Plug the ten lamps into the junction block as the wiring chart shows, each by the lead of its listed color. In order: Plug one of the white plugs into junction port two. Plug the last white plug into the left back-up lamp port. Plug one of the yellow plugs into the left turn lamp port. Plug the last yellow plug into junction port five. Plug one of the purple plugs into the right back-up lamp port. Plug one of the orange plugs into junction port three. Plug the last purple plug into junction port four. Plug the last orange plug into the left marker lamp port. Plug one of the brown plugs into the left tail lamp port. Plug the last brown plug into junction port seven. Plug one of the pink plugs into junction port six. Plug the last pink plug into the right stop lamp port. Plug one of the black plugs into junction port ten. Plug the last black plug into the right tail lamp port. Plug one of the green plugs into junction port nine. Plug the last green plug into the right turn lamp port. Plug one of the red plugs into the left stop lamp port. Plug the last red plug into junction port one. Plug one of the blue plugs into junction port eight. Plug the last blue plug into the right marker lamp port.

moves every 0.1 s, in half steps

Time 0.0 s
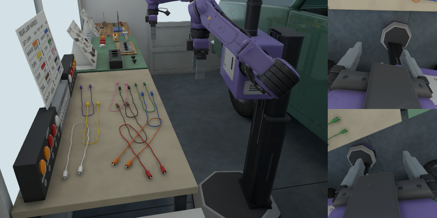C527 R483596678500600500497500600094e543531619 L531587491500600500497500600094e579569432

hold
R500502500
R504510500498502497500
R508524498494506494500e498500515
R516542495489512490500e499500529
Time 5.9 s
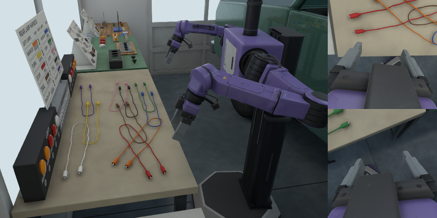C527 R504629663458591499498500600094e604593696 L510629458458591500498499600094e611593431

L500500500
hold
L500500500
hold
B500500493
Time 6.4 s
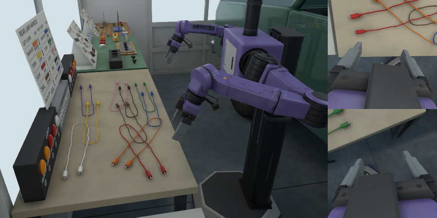C527 R504629664458591499498500600094e604593696 L510629459457591499498500600094e611593432

B500500477
R501500502 B500500459
L498498504 B500500450
B500500455
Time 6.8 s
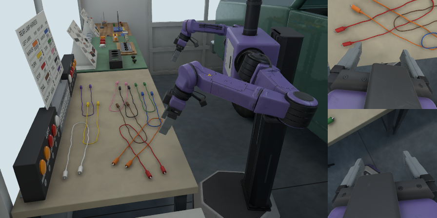C527 R517629675458591504509500600094e617593695 L498629471458591504509500600094e598593432

B500500471
L501502497 B503500490
L502502496 B511500501
R496500498 L501502497 B524500503
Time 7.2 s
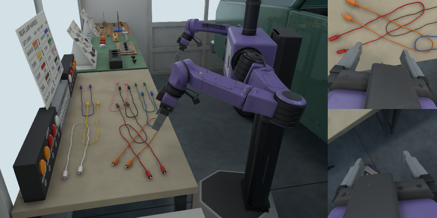C527 R519628678457590505513500599094e623593695 L493628475457590505513500599094e589593433

B537500501
B549500500
B557500500
R497502499 B562500500
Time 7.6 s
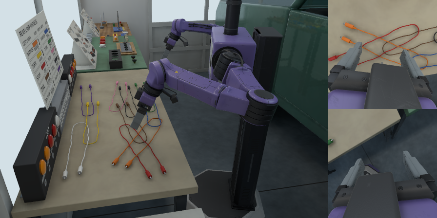C527 R496629681458591505513500599094e603593697 L471629477458591505512500599094e571593435

B564500500
B562500500
L500500500 B558500500
B550500500
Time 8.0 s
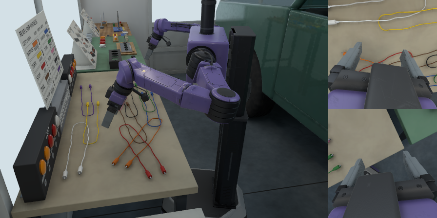C527 R470629684458591505513500599094e577593700 L445629480458591505512500599094e545593438

B540500500
B527500500
B513500500
B503500506
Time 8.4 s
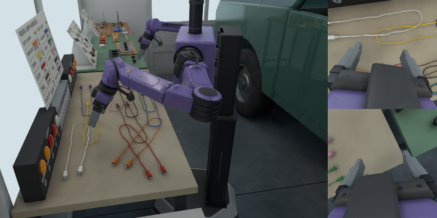C527 R460629685458591505512500599094e565593702 L435629482458591505512500599094e532593440

B499500520
B499500539
R496500498 L500502496 B500500555
R493500497 B501500564
